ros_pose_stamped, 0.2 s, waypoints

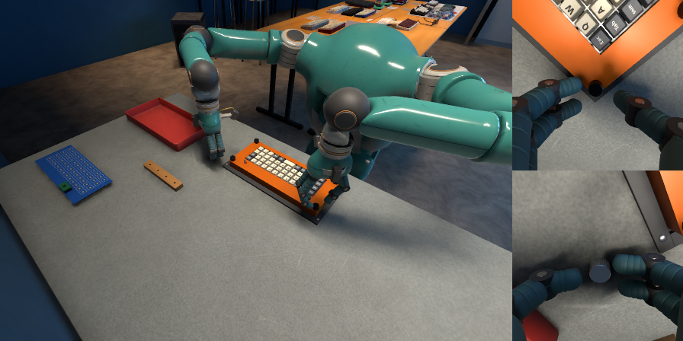R 520 -216 20, 0 -1 -100, 46 89 -1, 27, tips 0 -22 130, 12 20 131, -12 25 131. L 510 139 60, 0 0 -100, -71 71 0, 29, tips 0 23 145, 12 -23 146, -12 -22 147. Base. Camera 887 257 501, -56 -46 -69, -64 76 1
right_pose: {position: {x: 0.5199, y: -0.2163, z: 0.0197}, orientation: {x: 0.235, y: 0.972, z: -0.007, w: 0.003}}
right_gripper: {position: 0.0271}
right_thumb: {thumb_x: 0.0000, thumb_y: -0.0217, thumb_z: 0.1297}
right_index: {index_x: 0.0115, index_y: 0.0202, index_z: 0.1308}
right_middle: {middle_x: -0.0115, middle_y: 0.0248, middle_z: 0.1308}
left_pose: {position: {x: 0.5099, y: 0.1391, z: 0.0597}, orientation: {x: 0.383, y: -0.924, z: 0.002, w: 0.002}}
left_gripper: {position: 0.0287}
left_thumb: {thumb_x: 0.0000, thumb_y: 0.0234, thumb_z: 0.1454}
left_index: {index_x: 0.0115, index_y: -0.0225, index_z: 0.1465}
left_middle: {middle_x: -0.0115, middle_y: -0.0223, middle_z: 0.1466}
base: {forward: 0.0000, left: 0.0000, turn_left: 0.000}

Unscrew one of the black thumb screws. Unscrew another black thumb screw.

right_pose: {position: {x: 0.5212, y: -0.2157, z: 0.0477}, orientation: {x: 0.235, y: 0.972, z: -0.007, w: 0.003}}
right_gripper: {position: 0.0248}
right_thumb: {thumb_x: 0.0000, thumb_y: -0.0219, thumb_z: 0.1298}
right_index: {index_x: 0.0115, index_y: 0.0202, index_z: 0.1309}
right_middle: {middle_x: -0.0115, middle_y: 0.0198, middle_z: 0.1309}
left_gripper: {position: 0.0282}
left_thumb: {thumb_x: 0.0000, thumb_y: 0.0231, thumb_z: 0.1454}
left_index: {index_x: 0.0115, index_y: -0.0224, index_z: 0.1464}
left_middle: {middle_x: -0.0115, middle_y: -0.0228, middle_z: 0.1464}
base: {forward: 0.0000, left: -0.0001, turn_left: 0.000}
